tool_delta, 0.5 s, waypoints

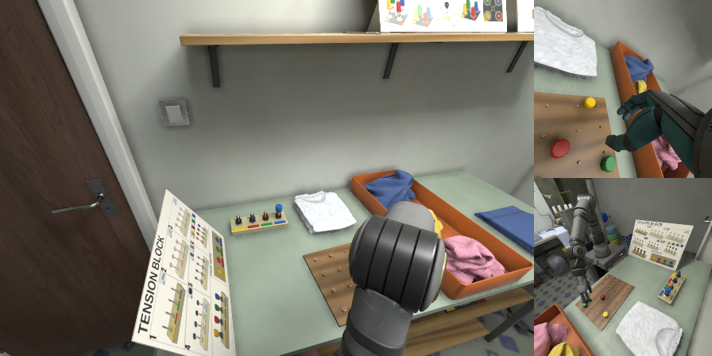R 381 556 471, 0 100 1, 51 -1 86, 37, tips 12 14 104, 20 64 105, 5 64 105. Base. Camera 1482, 0 56 83, 100 0 0

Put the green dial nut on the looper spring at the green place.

R432483550500500494501t500500500i500501500 B500499500
